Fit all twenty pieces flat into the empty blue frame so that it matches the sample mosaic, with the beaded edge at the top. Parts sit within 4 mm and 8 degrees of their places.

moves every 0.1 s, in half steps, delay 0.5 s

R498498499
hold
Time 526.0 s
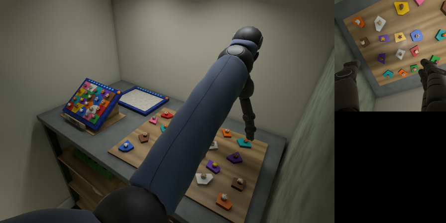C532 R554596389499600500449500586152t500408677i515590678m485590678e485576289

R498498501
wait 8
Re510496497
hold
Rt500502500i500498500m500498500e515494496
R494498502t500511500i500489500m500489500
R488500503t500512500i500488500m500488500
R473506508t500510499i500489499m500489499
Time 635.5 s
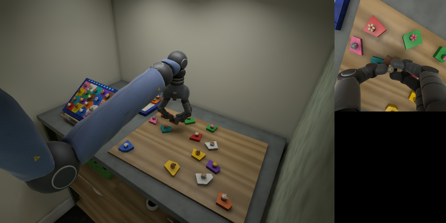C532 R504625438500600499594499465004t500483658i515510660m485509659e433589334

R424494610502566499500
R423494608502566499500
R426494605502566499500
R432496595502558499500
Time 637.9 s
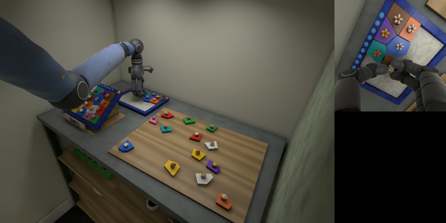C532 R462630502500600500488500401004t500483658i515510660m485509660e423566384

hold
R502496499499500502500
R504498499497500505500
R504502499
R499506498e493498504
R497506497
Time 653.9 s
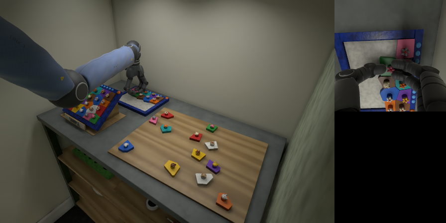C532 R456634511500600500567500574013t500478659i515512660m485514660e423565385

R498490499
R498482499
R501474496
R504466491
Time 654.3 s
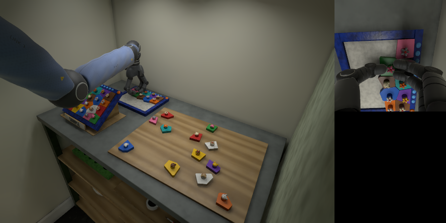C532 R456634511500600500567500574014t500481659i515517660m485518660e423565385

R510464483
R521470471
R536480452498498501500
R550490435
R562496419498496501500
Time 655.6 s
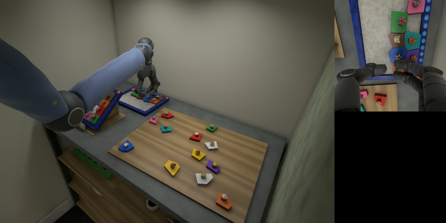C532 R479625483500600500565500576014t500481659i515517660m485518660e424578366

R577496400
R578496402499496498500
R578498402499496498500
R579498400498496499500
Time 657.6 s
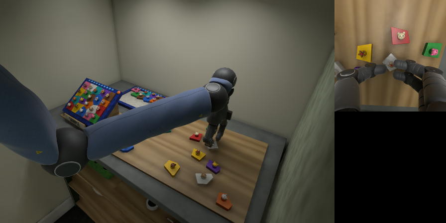C532 R547629399500600500555500584014t500481659i515517660m485518660e437586339

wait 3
R499502502500498500500t500497500i500504501m500503500
R499510504
R499518502i500503500
R498522501
R498518499
R498512499
R498506499
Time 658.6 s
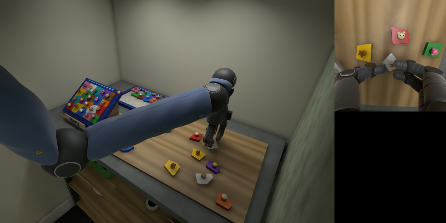C532 R547630399500600500554500584017t500479659i515518660m485519660e437586339

hold
R498500499
hold
hold
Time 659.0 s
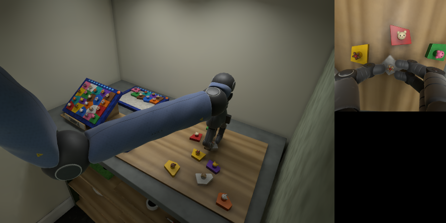C532 R547634400500600499554501584020t500478659i515520660m485520660e438586337

Rt500506500i500495500m500495500
hold
R498498499i500495500m500495500
Rt500499500i500495500m500495500
Ri500495500m500495500
Ri500495500m500495500
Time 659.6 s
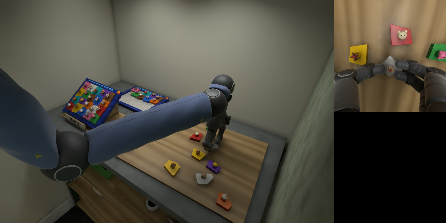C532 R547635400500600500554500584019t500478659i515520660m485520660e438587337

Ri500495500m500495500
Ri500495500m500501500
Rt500502500i500501500m500500499
Rt500504498i500501499m500499499
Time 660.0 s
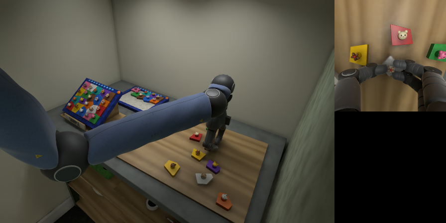C532 R547635399500600500554500584009t500482658i515514660m485514660e438587337

hold
R498496499t500503500i500499500m500497500
Rt500502500i500499500m500498500
hold
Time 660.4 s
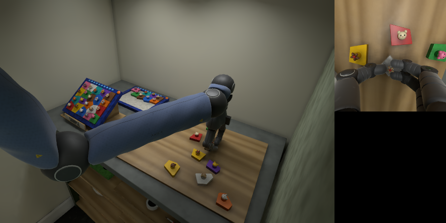C532 R547635400500600500554500584006t500481658i515509660m485511660e438587337

R498492499m500498499
R498486499
R498478501
R498472499
R496468501t500503499i500498500m500497499
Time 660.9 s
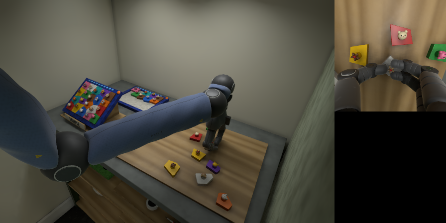C532 R547635399500600500554500584005t500483658i515510660m485511660e438587337

R493468504
R486468517500504500500
R475472530500506500500i500498499
R462478549500510500500
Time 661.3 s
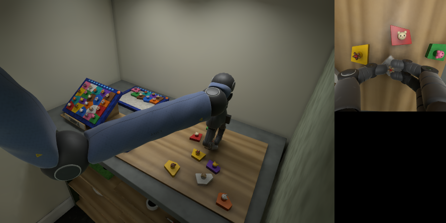C532 R547631400500600500554500584005t500483658i515510660m485511660e437586338

R451488566500514500500
R437494583500518500500
R428498596500520500500m500496499
R423498601502520499500t500503498i500498499m500496498
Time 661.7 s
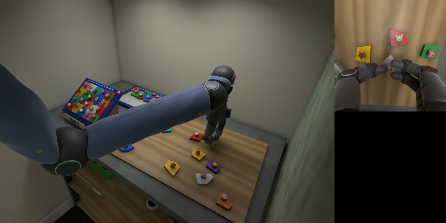C532 R545626402500600500555500583004t500483658i515509660m485511660e436586342

R422496604502522499500
R422496604502522501500
R422496604502522501500e493486542
R422496604502522501500e494484543
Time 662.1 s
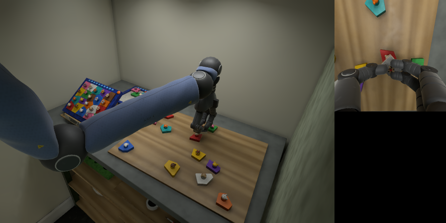C532 R532625421500600499566501575004t500483658i515509660m485511660e433586344

R424494603502522499500e498482542
R423496601502520499500
R424496603502520501500
R424496603502522501500
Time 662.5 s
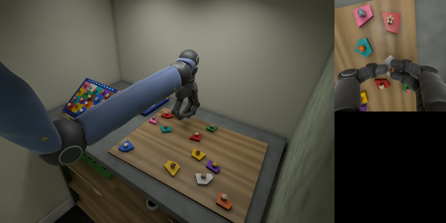C532 R518625441500600499576501565004t500483658i515509660m485510660e431584350

R424494603502522499500
R421494602502522499500
R422494604504522501500
R424494603504520501500
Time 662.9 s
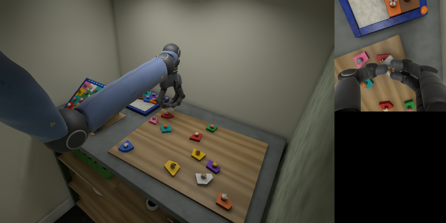C532 R501625464500600499585500552004t500483658i515509660m485510660e430580359

R422494604502520499500
R427496598502520499500
R438498587504518501500
R449498567504514501500
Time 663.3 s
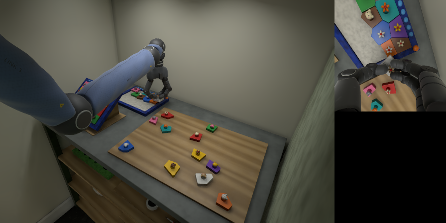C532 R485625486500600499593500537004t500483658i515509660m485510660e430573372

R460500549502512499500
R475502530502508499500
R486500517
R492502507
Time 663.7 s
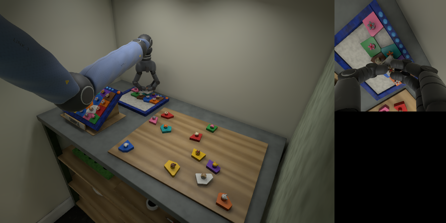C532 R470625508500600498597500523004t500483658i515509660m485510660e427563387

R496510501
R498514499502500499500
R498510499
R498506499
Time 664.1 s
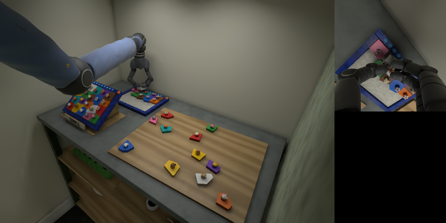C532 R462626518500600499599500515004t500483658i515509660m485510660e426557393

hold
hold
hold
hold
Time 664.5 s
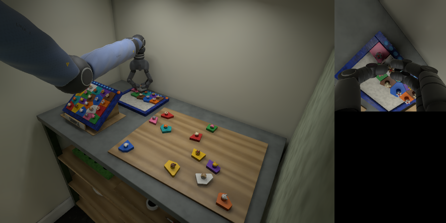C532 R462629519500600500599500515004t500483658i515509660m485510660e425557393

hold
hold
hold
R499498498500498500500
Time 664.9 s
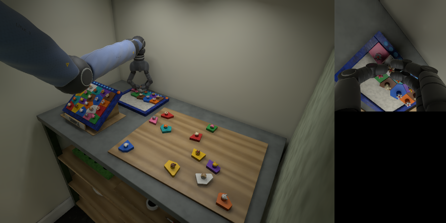C532 R462630519500600500599500515004t500483658i515509660m485510660e425557393

R501500498498496499500
R501502498
R499504498500500500500
R497506497
R497504497
R494504495
R494504495
R494504495
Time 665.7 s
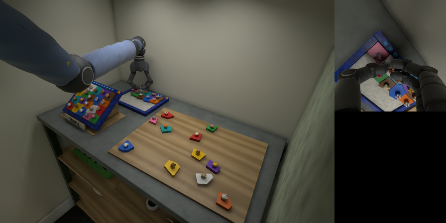C532 R463631519500600499599500517004t500483658i515509660m485510660e426557394

hold
R498500499
hold
R499498498
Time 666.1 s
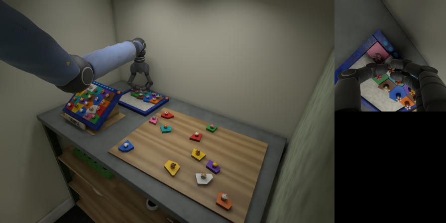C532 R462633518500600499599500517004t500483658i515509660m485510660e425557393

hold
hold
hold
hold
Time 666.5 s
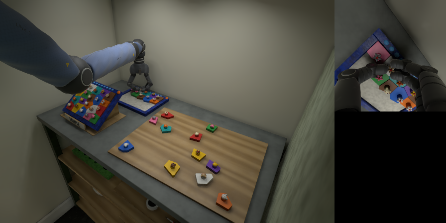C532 R462634518500600499599500517004t500483658i515509660m485510660e425557393

Rt500501499i500499499m500498499
R498494499t500499500i500499500m500499500
Rt500499500i500502500m500502500
Rt500498500i500503500m500503500
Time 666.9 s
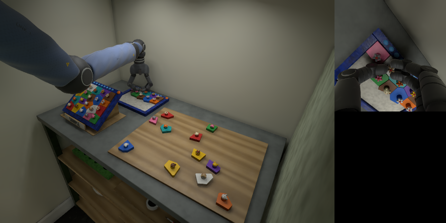C532 R462634518500600499599500517004t500483658i515509660m485510660e426557393

Rt500496500i500505500m500505500
hold
Rt500499500i500504500m500504500
Rt500502500i500504500
hold
